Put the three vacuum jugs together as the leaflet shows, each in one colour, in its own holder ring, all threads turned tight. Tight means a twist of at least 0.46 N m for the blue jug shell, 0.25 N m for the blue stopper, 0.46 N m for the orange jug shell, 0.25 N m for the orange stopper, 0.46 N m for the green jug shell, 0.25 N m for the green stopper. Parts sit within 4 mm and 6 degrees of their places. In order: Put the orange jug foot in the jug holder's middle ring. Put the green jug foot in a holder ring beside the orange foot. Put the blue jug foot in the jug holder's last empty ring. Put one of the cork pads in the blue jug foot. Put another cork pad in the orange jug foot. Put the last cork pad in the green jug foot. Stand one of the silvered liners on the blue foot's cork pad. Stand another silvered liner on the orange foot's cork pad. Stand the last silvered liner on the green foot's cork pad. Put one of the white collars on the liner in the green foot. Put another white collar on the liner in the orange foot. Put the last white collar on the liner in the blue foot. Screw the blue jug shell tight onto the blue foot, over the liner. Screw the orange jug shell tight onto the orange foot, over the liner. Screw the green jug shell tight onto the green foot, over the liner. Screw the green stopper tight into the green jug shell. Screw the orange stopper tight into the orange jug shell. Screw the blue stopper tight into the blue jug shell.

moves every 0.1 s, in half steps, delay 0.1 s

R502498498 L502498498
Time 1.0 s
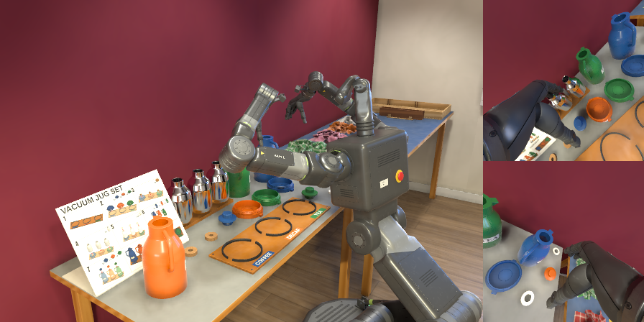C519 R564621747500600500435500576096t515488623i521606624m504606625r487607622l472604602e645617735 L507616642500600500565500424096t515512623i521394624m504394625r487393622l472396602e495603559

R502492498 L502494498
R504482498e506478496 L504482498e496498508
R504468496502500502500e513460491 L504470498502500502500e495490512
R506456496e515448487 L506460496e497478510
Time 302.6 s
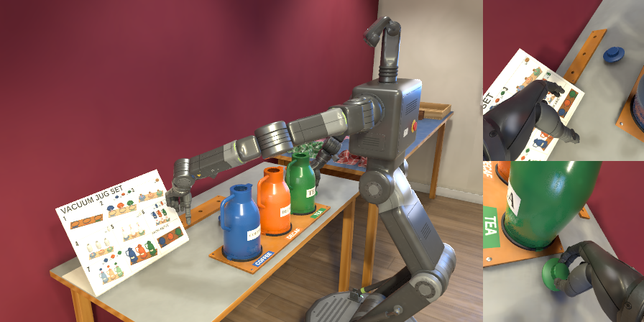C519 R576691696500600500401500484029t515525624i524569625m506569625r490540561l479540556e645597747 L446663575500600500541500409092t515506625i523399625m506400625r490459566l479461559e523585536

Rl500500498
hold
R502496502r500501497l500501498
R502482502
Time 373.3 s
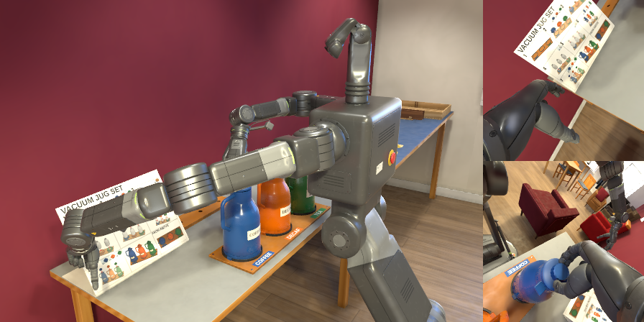C519 R497631577500600500478500402036t515520624i524571625m507572625r490540566l479540559e561581648 L396663487500600500541500409092t515506625i523399625m506400625r490459566l479461559e473585449

Rt500503500i500499500m500496500
Rt500503500m500501500
Rt500507499i499494499m500496499
Rt502523494i498485496m499488496r500501498l500500498
Rt503536486i497478493m499480492r500500497
Rt504539483i497477492m499480491r500500497l500500497
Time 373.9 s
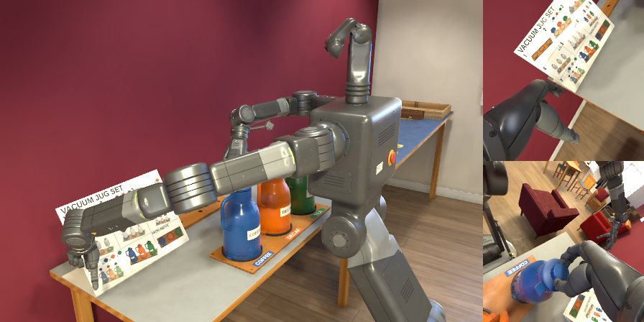C519 R497631577500600500478500402029t515524624i524568625m506569625r490540565l479540558e561581648 L396663487500600500541500409092t515506625i523399625m506400625r490459566l479461559e473585449

R502500500500506500500t504540483i497476492m499479491r500500497
R502500502500526500500r500500497l501501498
R502502502500548500500r500500497l501501498e519472513
R502502502502564500500r500500497l500501498
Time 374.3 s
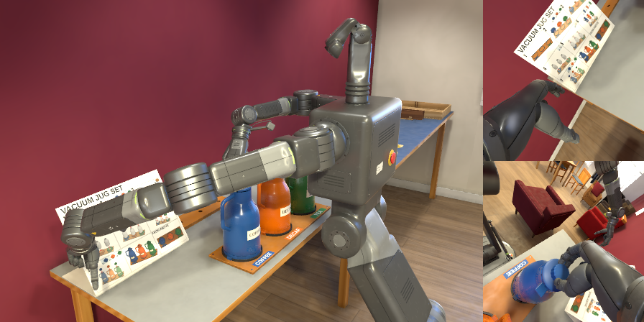C519 R497631577500600500467500406028t514525624i524567626m505568625r490540561l479540555e562581649 L396663487500600500541500409092t515506625i523399625m506400625r490459566l479461559e473585449

R502502502502572502500e517444509
R502502502500574502500t506540482r500501497l500500498e512440503
R504504504500572500500e502440494
R504504504500572500500l500501498
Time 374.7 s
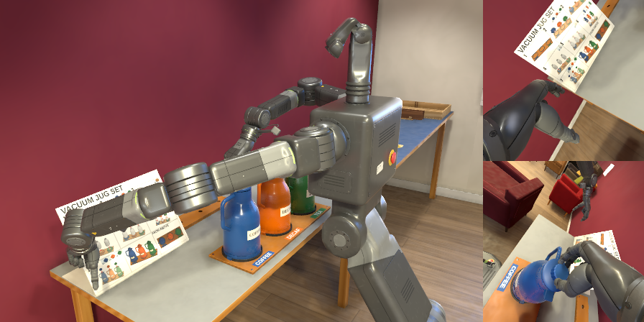C519 R497631577500600500426500433028t514525624i524567626m505568625r490541558l479541553e566570651 L396663487500600500541500409092t515506625i523399625m506400625r490459566l479461559e473585449

R504504502500574500500
R502504504500582500500r499501499l500501499
R502504504500592500500
R502502504502602500500
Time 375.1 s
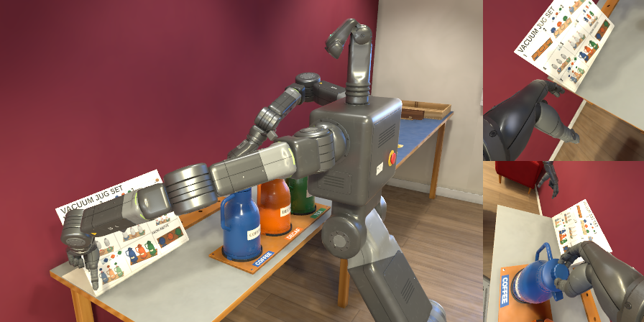C519 R497631577500600500402500481028t515525624i524567626m505568625r490541556l478542551e563566649 L396663487500600500541500409092t515506625i523399625m506400625r490459566l479461559e473585449

R504504502502608500500r500502499e422506437
R504504502502610500500
R504502502502612500500e421510419
R504502502502610500500e429502415
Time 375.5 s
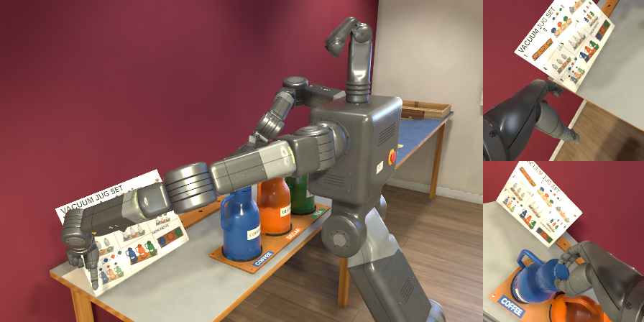C519 R496632577500600499415500553028t515525624i524567626m505568625r490543556l478542551e550567638 L396663487500600500541500409092t515506625i523399625m506400625r490459566l479461559e473584449

R504502502502608500500e439484414
R506502502502594500500
R506502502502574500500e467534454
R506502502500544498500
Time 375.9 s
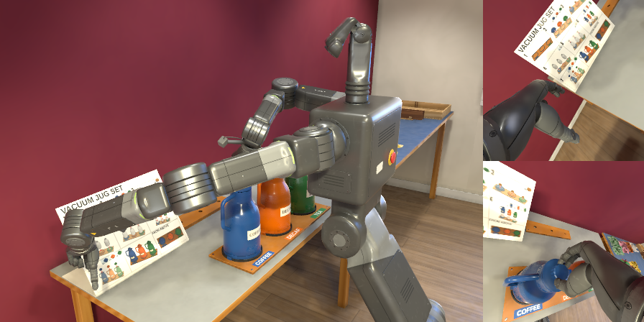C519 R496632577499600500470500595028t515525624i524567626m505568625r490543556l478542551e539567623 L396663487500600500541500409092t515506625i523399625m506400625r490459566l479461559e473584449

R506502502500518498500
hold
hold
hold
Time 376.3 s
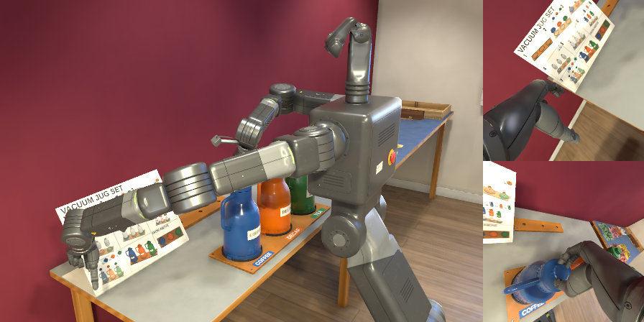C519 R496632577500600500483500599028t515525624i524567626m505568625r490543556l478542551e537571621 L396663487500600500541500409092t515506625i523399625m506400625r490459566l479461559e473584449

R504500502t503526492i498486496m501487496
R504498502t500504499i500497499m500498499
Rt500499500i500501500m500501500
R504498502500498500500t500499500i500502500m499501500
R504498500500478500500t500499500i499502500m499502500
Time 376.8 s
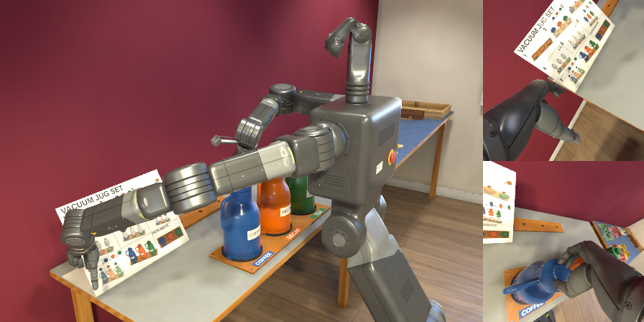C519 R496632577500600500483500598032t515522624i524568626m505569625r490543556l478542551e537571621 L396663487500600500541500409092t515506625i523399625m506400625r490459566l479461559e473584449

R504498500500454500500t499499500i500502500m500503500e513466515
R504498500500428500500t499494500i500506500m500507500r500498502l500499502e526446530
R504498502500408500500t499489500i500511500m501512500r500499504l501498503
R504498500500396500500t500492500i500509500m501509500r500498507l501498506
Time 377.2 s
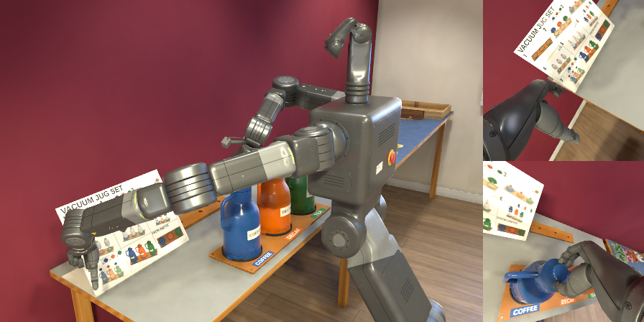C519 R496632577500600500447500585041t515518624i524573626m505574625r490542557l478541552e540565624 L396663487500600500541500409092t515506625i523399625m506400625r490459566l479461559e473585449

R502498500498396500500t500497500m501504500l500499503
R502498500498394500500r500499503
R502498500498394500500r500500502l500500502
R504498500500394502500r500500502e570500561
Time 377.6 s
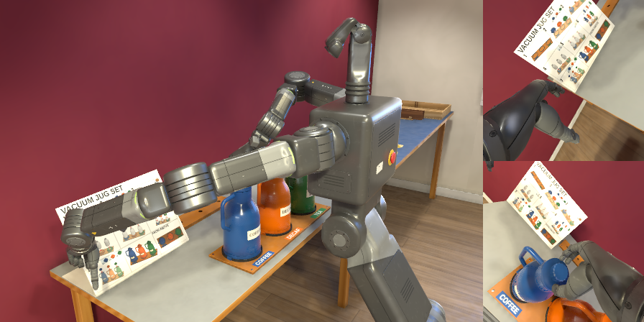C519 R497632577501600500404501526053t515513624i524580626m506581625r490541563l478540556e552563639 L396663487500600500541500409092t515506625i523399625m506400625r490459566l479461559e473585449

R502498500498398502500r500500502
R502496500498410500500r500500502l500500502
R502496502498422500500
R500496502498430500500l501500501
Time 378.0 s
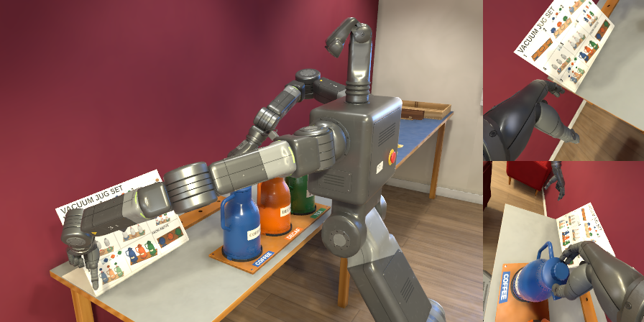C519 R497632577501600501409501459053t514513624i524580626m506581625r490541565l478540559e563562648 L396663487500600500541500409092t515506625i523399625m506400625r490459566l479461559e473585449

R500496502498432502500
R500498500498434502500e498552508
R502498500498434500500r500499500e492584507
R504500502500424500500e482600497
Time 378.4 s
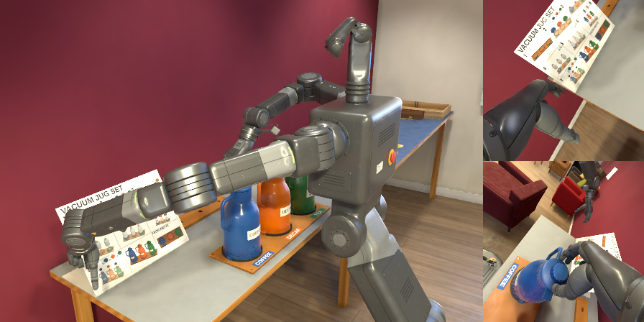C519 R496632577500600501438500422053t514513624i524580626m506581625r490541566l479540559e565566650 L396663487500600500541500409092t515506625i523399625m506400625r490459566l479461559e473585449

R504500502500412500500
R502498500498412500500
R502498498498426500500
R502498498500448500500
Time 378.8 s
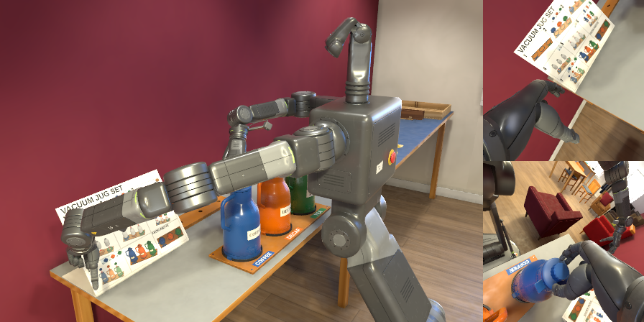C519 R496632577500600500491500400053t514513624i524580626m506581625r490540566l479540559e560582647 L396663487500600500541500409092t515506625i523399625m506400625r490459566l479461559e473585449

hold
hold
R504496502500500502500
hold
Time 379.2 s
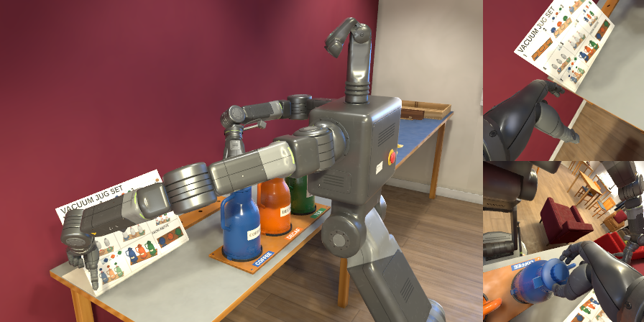C519 R497632577500600500507500400053t514513624i524580626m506581625r490540566l479540559e556584644 L396663487500600500541500409092t515506625i523399625m506400625r490459566l479461559e473585449

R502498500
hold
hold
hold
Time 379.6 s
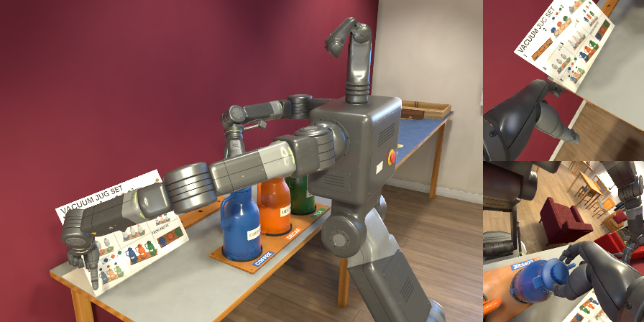C519 R496632577500600500507500400053t514513624i524580626m506581625r490540566l479540559e556584644 L396663487500600500541500409092t515506625i523399625m506400625r490459566l479461559e473585449

R504500500
hold
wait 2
Rt501505500i500494500m500495500
hold
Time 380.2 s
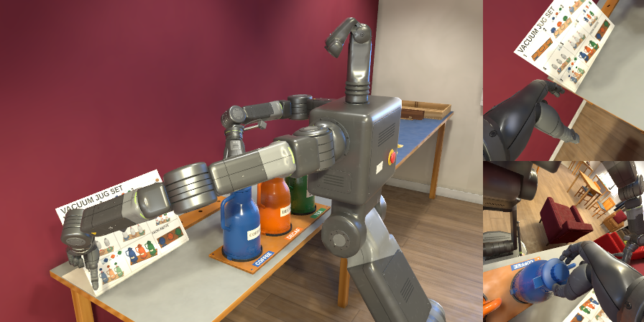C519 R496632577500600500507500400052t514513624i524580626m506581625r490540566l479540559e556584644 L396663487500600500541500409092t515506625i523399625m506400625r490459566l479461559e473585449

Rt500505500i500494500m500495500
Rt500504500i500493500m500495500
Rt500504500i500493500m500495500
Rt500504500i500493500m500495500
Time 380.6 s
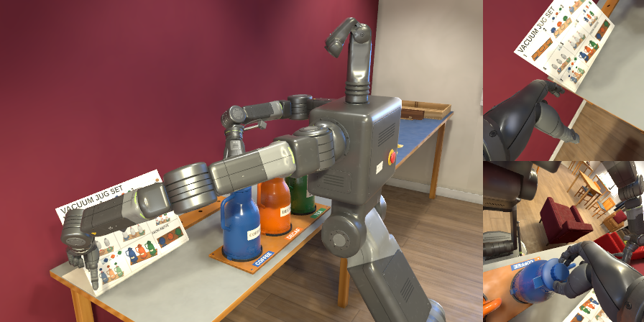C519 R496632577500600500507500400038t515519624i524571626m506574625r490540566l479540559e556584644 L396663487500600500541500409092t515506625i523399625m506400625r490459566l479461559e473585449

Rt500504500i499498499m500495500
Rt500504500m500495500
Rt500500499i499497499m501500500
Rt501516496i499489498m500493497r500500499l500500499
Rt503530490i498481495m500486494r500500497l500500497
Rt504536486i497479493m499482492
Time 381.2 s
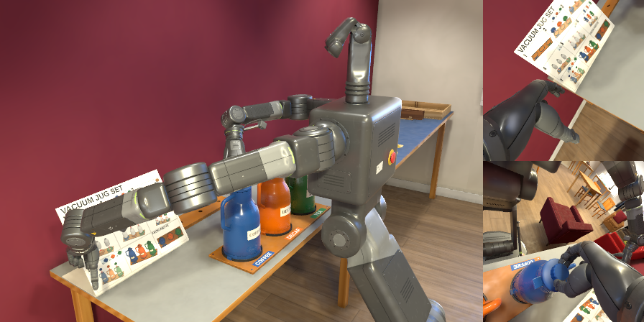C519 R496632577500600500507500400030t515523624i524568626m506569625r490540565l479540559e556584644 L396663487500600500541500409092t515506625i523399625m506400625r490459566l479461559e473585449

R504498500500512500500t504536486i497479493m499483493r500500497
R504500500500534500500t504537486i497478493m499482493r500500497l501500498
R502500500502560500500t505539484i497477492m499481492l501501498e532478526
R502502502502584500500t506540483i497476492m499480492r500500497l501501498
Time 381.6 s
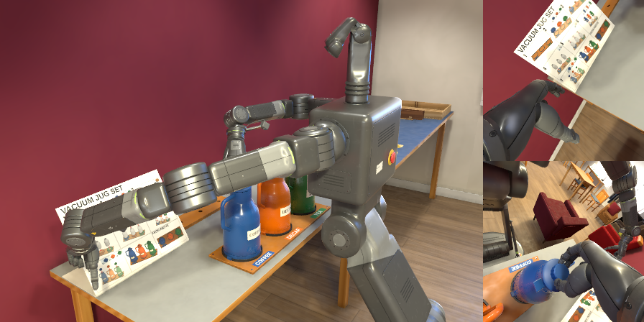C519 R497632577500600500491500400029t514524624i524567626m506568625r490540561l479540556e558584645 L396663487500600500541500409092t515506625i523399625m506400625r490459566l479461559e473585449

R502502502500590502500t506541482r500500497l500500498e538440526
R502500502498582502500l500500498
R502500502500572500500
R502502502500570500500r500501498l500501498e500446494
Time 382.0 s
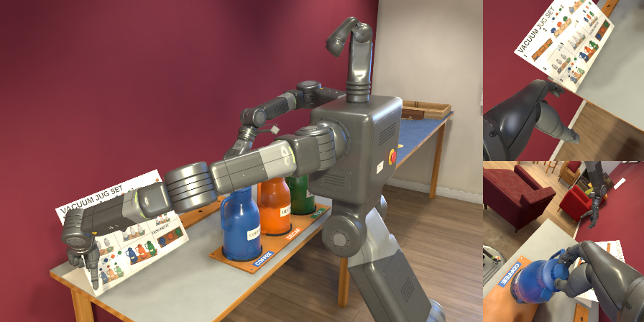C519 R496632577500600500437500422028t514524624i525567626m505568625r490540558l479540553e565573651 L396663487500600500541500409092t515506625i523399625m506400625r490459566l479461559e473584449

R504502502500570500500
R504502502500572500500
R504502502500576500500r499502499l500501499
R504502502502590500500e456504469
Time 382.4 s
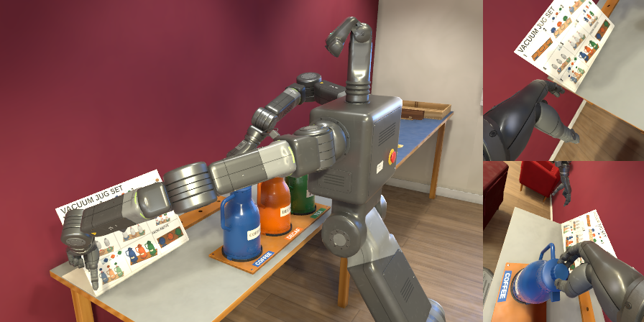C519 R496632577500600500408500462028t514524624i525567626m505568625r490541557l479541551e565566650 L396663487500600500541500409092t515506625i523399625m506400625r490459566l479461559e473584449

R504502502502600500500
R504502502502606500500e426500439
R504502502500608500500
R504502502500612500500
